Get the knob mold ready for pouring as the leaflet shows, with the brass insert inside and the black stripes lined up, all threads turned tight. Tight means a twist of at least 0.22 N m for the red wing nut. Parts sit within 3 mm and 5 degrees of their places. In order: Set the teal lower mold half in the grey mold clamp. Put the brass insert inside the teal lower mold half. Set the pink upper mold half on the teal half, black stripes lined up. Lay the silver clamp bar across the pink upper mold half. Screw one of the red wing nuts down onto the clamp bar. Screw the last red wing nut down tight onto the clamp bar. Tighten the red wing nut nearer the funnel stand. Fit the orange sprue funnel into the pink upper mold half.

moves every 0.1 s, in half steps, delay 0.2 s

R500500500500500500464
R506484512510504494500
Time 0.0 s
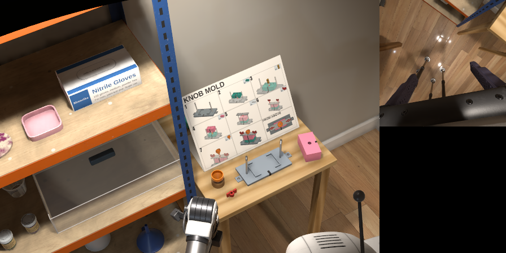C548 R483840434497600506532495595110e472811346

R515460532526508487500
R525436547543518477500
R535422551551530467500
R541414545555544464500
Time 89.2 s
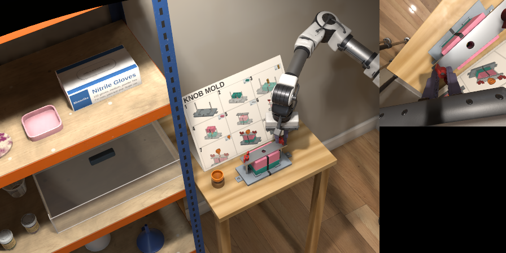C548 R548878562500600500401500514017e594815640

R494506498500598502500
R494506498500596500500
R494506498500566500500
R494504498500530502500
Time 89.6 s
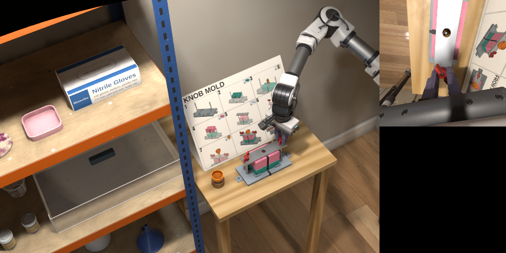C548 R549878562500600500433500574017e596808638

hold
hold
R498502500500500500500
hold
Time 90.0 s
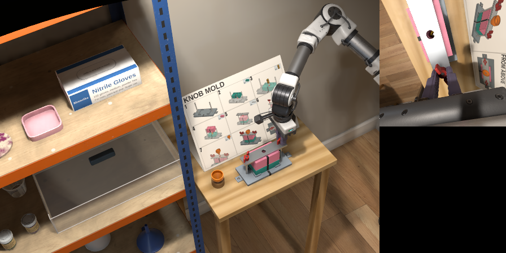C548 R549878562500600500459500591017e597805636

hold
hold
R500500500500500500500
hold
hold
hold
hold
R500500500500500500533
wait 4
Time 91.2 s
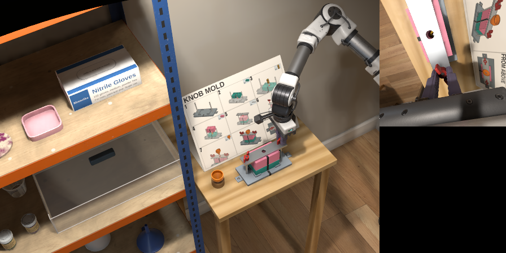C548 R549878562500600500459500591017e597805637

hold
hold
hold
R500494496500498500500e496506500
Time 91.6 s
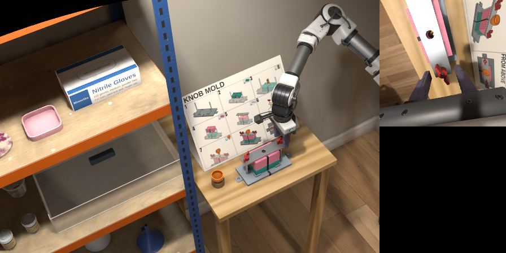C548 R549878562500600500459500591050e597805637

R498480490500496502500e492516502
R510476488500492502500e490530510
R536486497500484500500e495548526
R552496495500474500500e491564528
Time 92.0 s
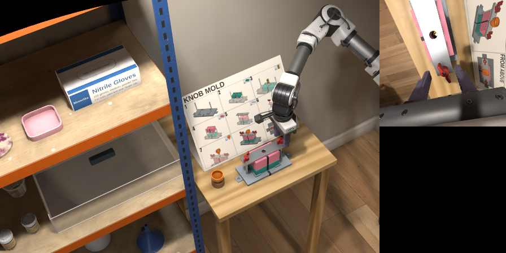C548 R549876561499600500457500591050e596806637

R547500477500470500500e484550510
R529502457500470500500e473524481
R506502446500470498500
R479500455500470498500
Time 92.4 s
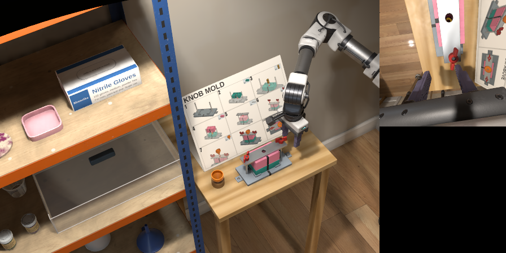C548 R557875558499600500442499582051e594816641

R457502477500470500500
R450502505500470500500
R457500535498470500500
R474500553498470500500
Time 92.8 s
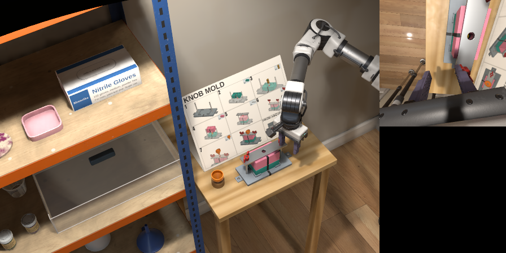C548 R553875551499600501426499567050e587818634

R500500564500470502500
R528500557500470502500e545494547
R549500537500470500500e543490541
R558500512500470500500
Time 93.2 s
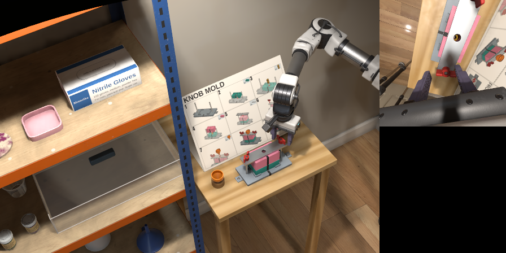C548 R549875561499600500413499550050e591822639

R554502484502470500500
R537502463502470498500
R509500450500470498500
R481500455500470498500
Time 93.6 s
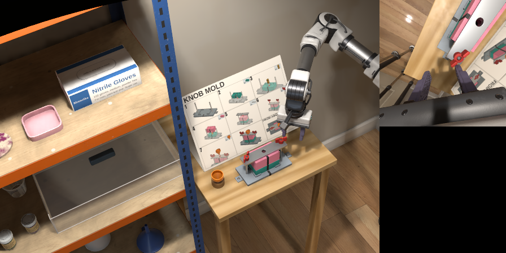C548 R560875562499600500405498530050e597821645

R459500473500470500500
R448502499500470500500
R447500527498470500500
R461500547498470500500
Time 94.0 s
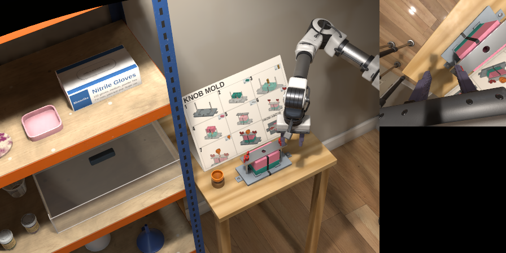C548 R556875555499600501400499509049e590822639

R486500562500470500500
R514502562500470502500
R539502547500470502500
R551500521500470500500
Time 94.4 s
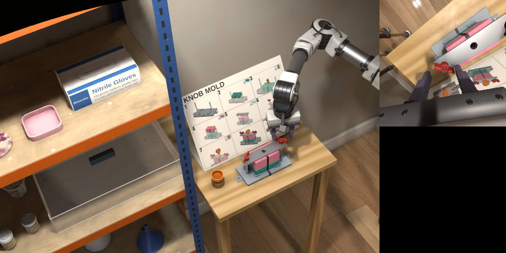C548 R550875565500600500401500487050e592825642

R552500493502470498500
R539502471502470498500
R515500452500470500500
R487500452500470500500
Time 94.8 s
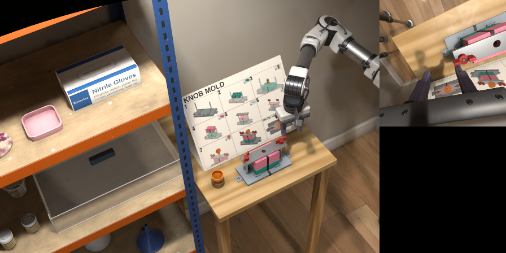C548 R559875568499600500406499466050e598827649

R461500463500470498500
R444500486500470498500
R440502514498470500500
R451502541498472502500
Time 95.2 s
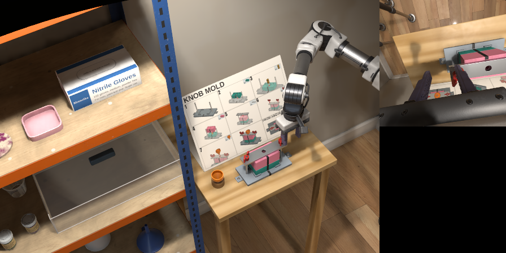C548 R556875560500600501415500447049e592827643

R472500559500472502500
R500500560500470500500
R527500549500470500500
R543500527500470500500
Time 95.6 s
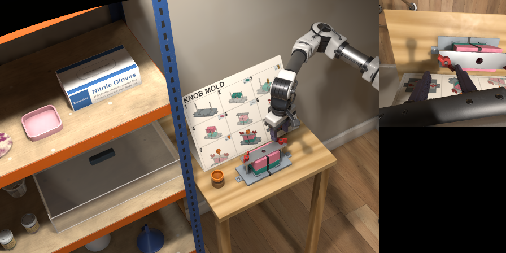C548 R547876568499600500429499430050e592830644

R546500499500470500500e522482515
R535500479500470500500e506466496
R515500470502470500500
R503494476500476498500
